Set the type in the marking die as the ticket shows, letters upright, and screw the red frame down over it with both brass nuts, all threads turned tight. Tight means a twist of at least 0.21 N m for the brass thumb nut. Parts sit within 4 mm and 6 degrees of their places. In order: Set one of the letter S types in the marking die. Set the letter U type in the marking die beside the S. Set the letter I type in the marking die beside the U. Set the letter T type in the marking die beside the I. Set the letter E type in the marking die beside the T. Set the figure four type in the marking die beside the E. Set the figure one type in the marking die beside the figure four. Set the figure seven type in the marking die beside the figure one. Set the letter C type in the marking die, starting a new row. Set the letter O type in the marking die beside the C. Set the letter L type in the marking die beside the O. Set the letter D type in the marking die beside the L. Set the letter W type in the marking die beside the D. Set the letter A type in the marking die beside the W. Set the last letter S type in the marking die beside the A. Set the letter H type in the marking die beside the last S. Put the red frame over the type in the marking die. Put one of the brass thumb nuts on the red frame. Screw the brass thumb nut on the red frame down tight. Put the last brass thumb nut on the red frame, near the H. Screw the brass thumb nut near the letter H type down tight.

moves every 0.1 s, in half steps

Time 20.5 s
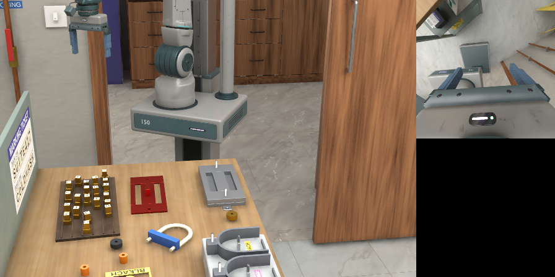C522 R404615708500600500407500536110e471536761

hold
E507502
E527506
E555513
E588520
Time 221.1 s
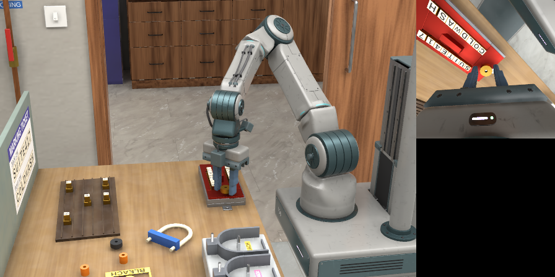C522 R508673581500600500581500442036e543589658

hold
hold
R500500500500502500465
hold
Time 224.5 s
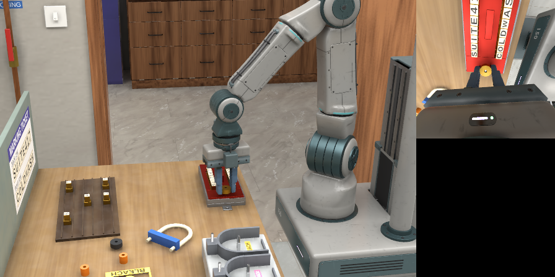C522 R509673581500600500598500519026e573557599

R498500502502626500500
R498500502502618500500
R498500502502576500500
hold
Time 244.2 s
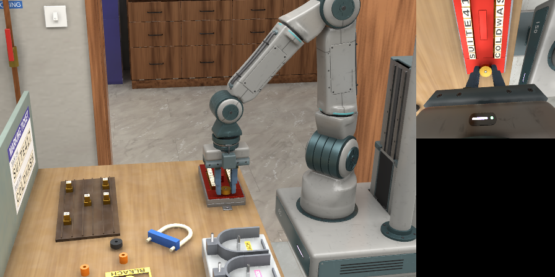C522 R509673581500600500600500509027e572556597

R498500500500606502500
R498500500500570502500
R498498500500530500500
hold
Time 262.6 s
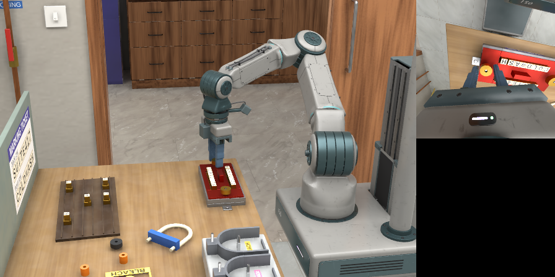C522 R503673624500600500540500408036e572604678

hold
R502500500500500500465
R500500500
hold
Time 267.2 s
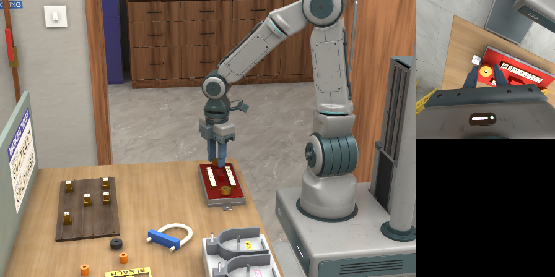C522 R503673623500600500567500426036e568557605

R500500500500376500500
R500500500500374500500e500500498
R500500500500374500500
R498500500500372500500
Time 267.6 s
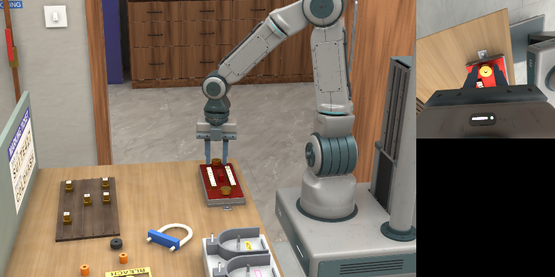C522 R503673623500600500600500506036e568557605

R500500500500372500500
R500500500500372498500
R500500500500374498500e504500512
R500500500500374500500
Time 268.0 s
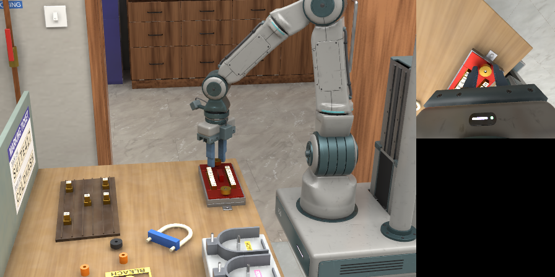C522 R503673623500600500566500575036e569558608

R500500500500374500500
R500500500500374500500
R500500500500374498500
R500500500500372498500
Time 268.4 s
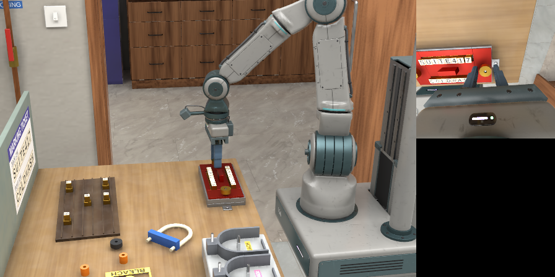C522 R503673623500600500472500596036e571559615

R500500500500374500500
R500500502498374500500
R500500500500374500500
R500500500500374500500
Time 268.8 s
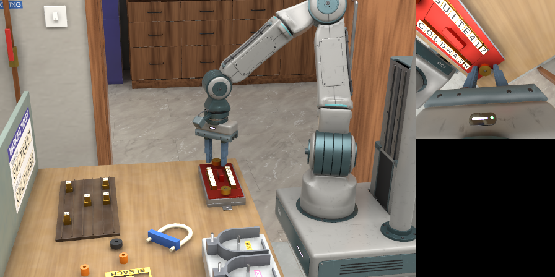C522 R503673624500600500412500548036e575565634

R500500500500374500500
R500502500500374498500
R498502500500374498500
R500500498500374500500
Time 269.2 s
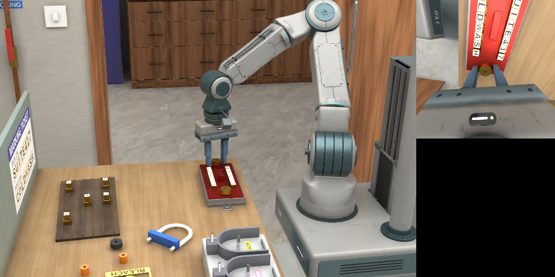C522 R503673623500600500413500451036e576577654

R500500500498374500500
R500500500500374500500
R498502500500374500500
R500500498500374500500
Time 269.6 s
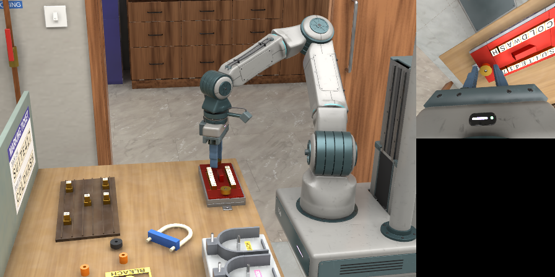C522 R503673624500600500484500401036e575591669

R500500498500374498500
R500500500500402498500
R500500500500448500500
hold
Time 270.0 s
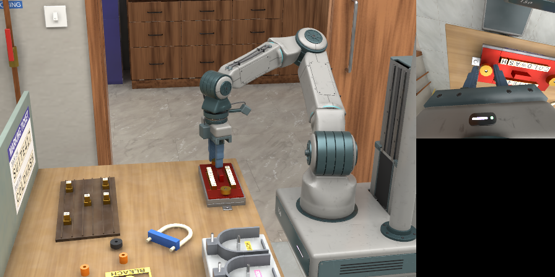C522 R503673624500600500540500408036e572602677

hold
hold
R500500500500502500465
hold
hold
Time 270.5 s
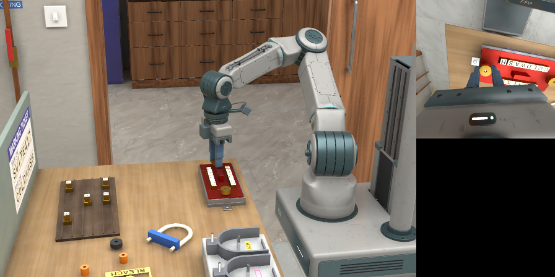C522 R503673623500600500539500408025e572602676

hold
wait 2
R500500502500550500500e506478486
R500500502500600500500
R500500502500624500500
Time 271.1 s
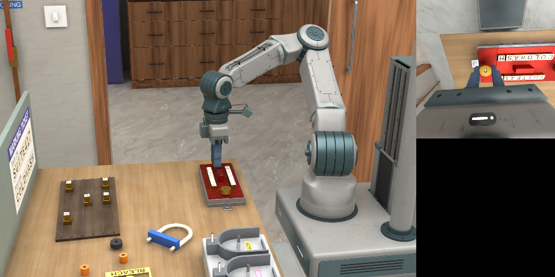C522 R503673623500600500507500400026e574597674

R500500500500626500500
R500500500502628500500
R500500500502630500500e508426428
R500500500502628500500
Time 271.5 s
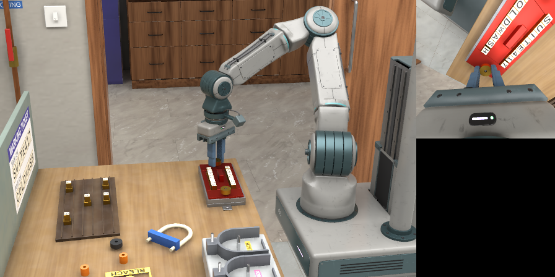C522 R503673624500600500426500432026e576582660

R500500500502626500500
R500500500502626500500
R500500500502626500500
R500500500500626500500
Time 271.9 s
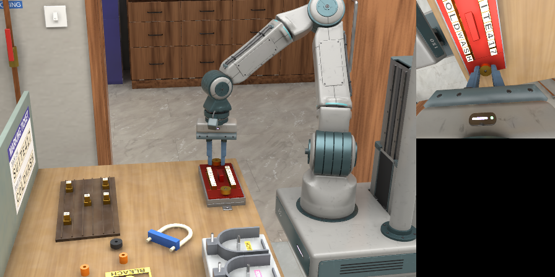C522 R503673624500600500400500504026e576569643

R500500500500626500500
R500500500502626500500
R498500500502626500500
R498500500502626500500
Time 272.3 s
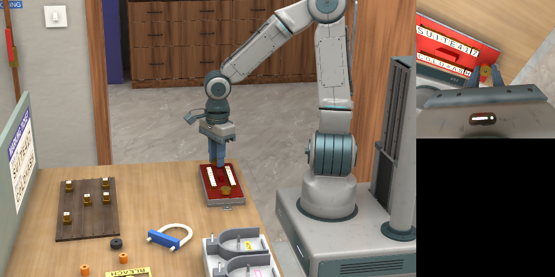C522 R503673623500600499441500581026e573560623

R498500500502626500500
R498498502502626500500
R498498502500626500500
R498498502500626500500
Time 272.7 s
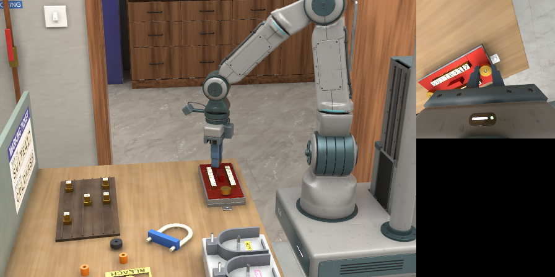C522 R503673623500600500526500596026e569558610

R498498502502626500500
R498498502502626500500
R498498502502626500500
R500498504500626500500
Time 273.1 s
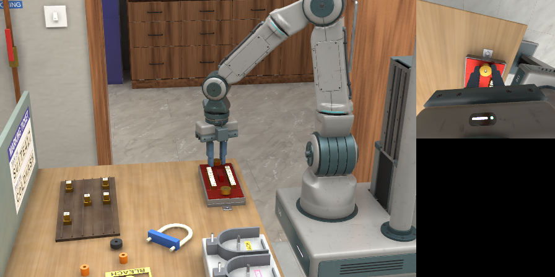C522 R503673623500600500596500529026e568557607

R500498504500626500500
R500498504502626500500e496498484
R500498504502626500500
R502498502502626500500
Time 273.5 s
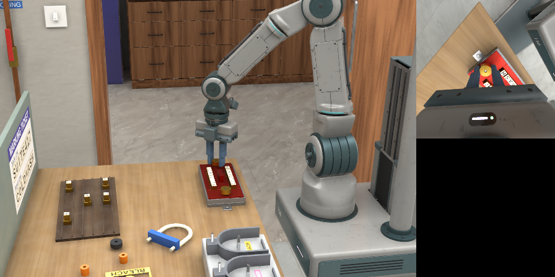C522 R503673623500600500588500453026e568557605

R502498502500618500500
R502498502500576500500
R502498502500530500500
hold
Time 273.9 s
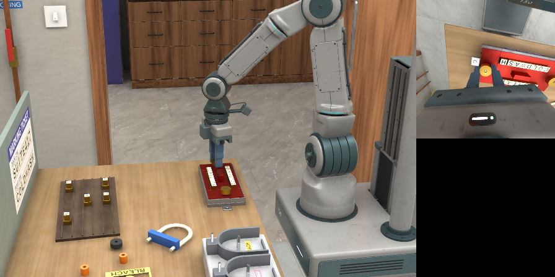C522 R503673623500600499539500408026e568557605

hold
R502498502502498500510
hold
hold
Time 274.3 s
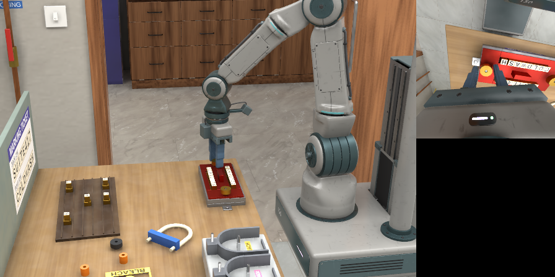C522 R503673623499600500539501408036e568557604

hold
R502502500498490498500
R502500500500450498500
R500500500500404500500
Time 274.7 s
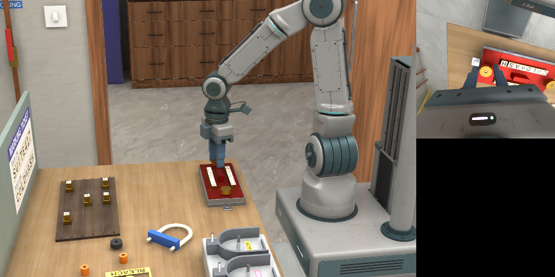C522 R503673623500600500544500410036e568557605

R500500500500378500500e500500500
R500500500500374500500
R498500500500374500500
R500500500500374498500
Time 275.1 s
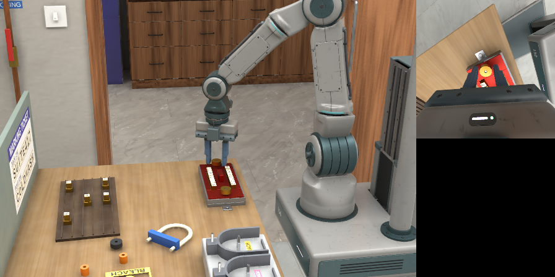C522 R503673623499600500599501483036e568557605

R500500500500372498500e500502508
R500500500500372500500
R500500500500374500500
R500500502500374498500
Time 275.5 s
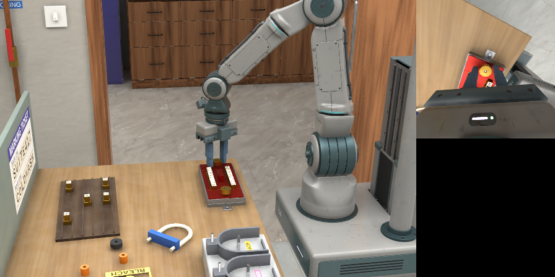C522 R503673623500600500574500567036e569558607

R500500500500374498500e505502522
R500500500500374500500
R500500498500374500500
R500500500498372500500e517512560
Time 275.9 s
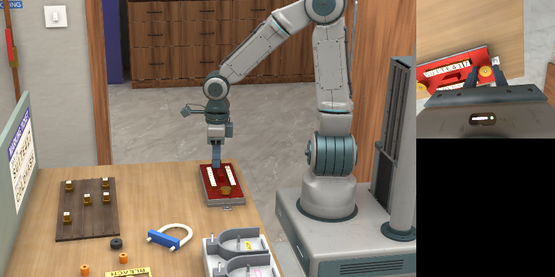C522 R503673623500600500494500600036e570558613

R500500500500372498500
R500500500500374500500
R498500500500374500500
R500502502500374500500
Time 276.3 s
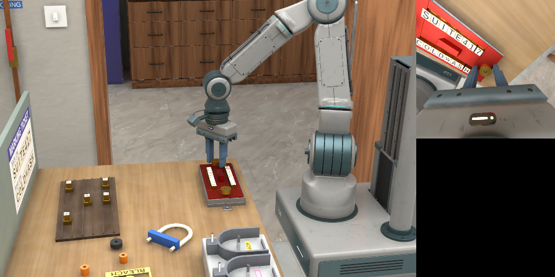C522 R503673623500600500425500566036e575563631

R500502500500374500500
R500500500500374498500
R500500500500374498500
R498500498500374500500
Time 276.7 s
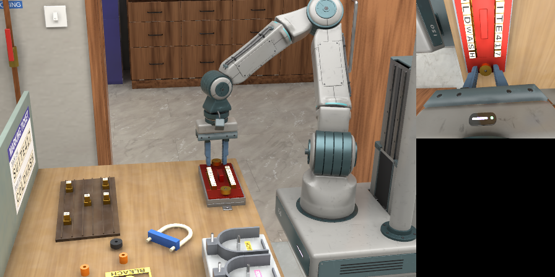C522 R503673624500600500402500482036e576574651

R500500498498376500500
R500500500500376500500
R500502500500374500500
R500502500500374500500
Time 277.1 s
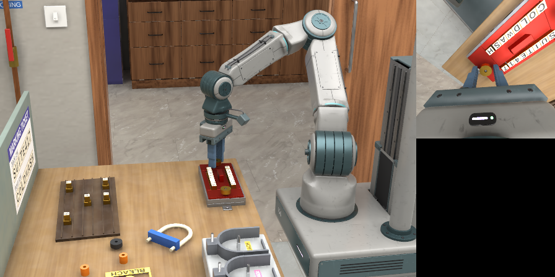C522 R503673623500600500462500407036e575589667

R500500500500374498500
R498500500500382498500
R498500498500422500500
hold
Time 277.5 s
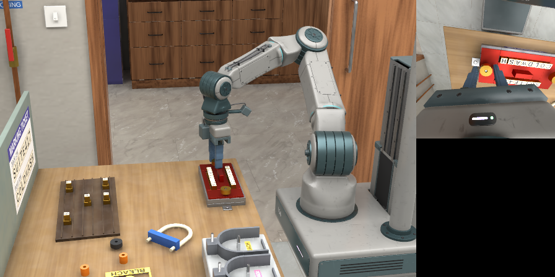C522 R503673624500600500537500407036e572601676

R502500500
hold
R500500500500500500465
hold
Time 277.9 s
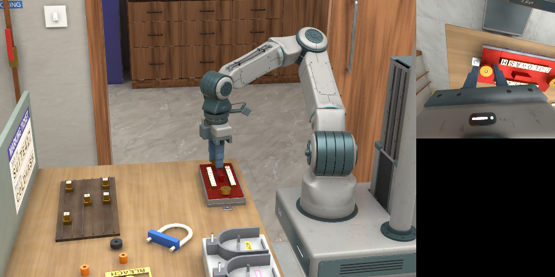C522 R503673624500600500539500408036e573601676

hold
hold
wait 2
R500500502500550500500e506478486
R500500502500600500500
